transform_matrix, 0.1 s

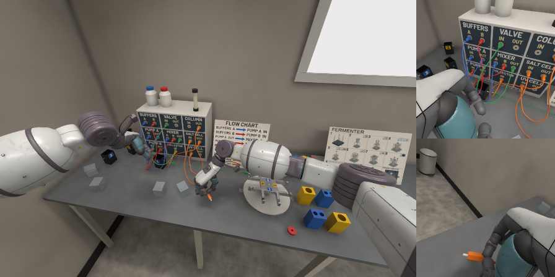R 611 -29 879, -9 -3 -100, -28 96 0, 0, tips 23 47 133, 28 64 136, 9 54 86. L 676 214 1086, -1 -51 -86, -89 -38 23, 6, tips 24 -39 133, 26 -78 135, 8 -54 92. Base. Camera 151 -6 1537, 81 -6 -58, -7 -100 0
right matrix: -0.957 -0.275 -0.091 0.611 -0.273 0.961 -0.029 -0.029 0.095 -0.003 -0.995 0.879; gripper: 0.000; thumb: 0.023 0.047 0.133; index: 0.028 0.064 0.136; middle: 0.009 0.054 0.086
left matrix: 0.447 -0.895 -0.008 0.676 -0.773 -0.382 -0.506 0.214 0.449 0.232 -0.863 1.086; gripper: 0.006; thumb: 0.024 -0.039 0.133; index: 0.026 -0.078 0.135; middle: 0.008 -0.054 0.092
base: 0.000 0.000 0.000

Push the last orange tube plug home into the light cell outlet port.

right matrix: -0.927 -0.373 0.028 0.615 -0.373 0.928 -0.007 -0.039 -0.024 -0.017 -1.000 0.888; thumb: 0.025 0.052 0.131; index: 0.029 0.059 0.133
left matrix: 0.447 -0.895 -0.008 0.676 -0.774 -0.382 -0.505 0.214 0.449 0.232 -0.863 1.086; gripper: 0.007; middle: 0.009 -0.054 0.092
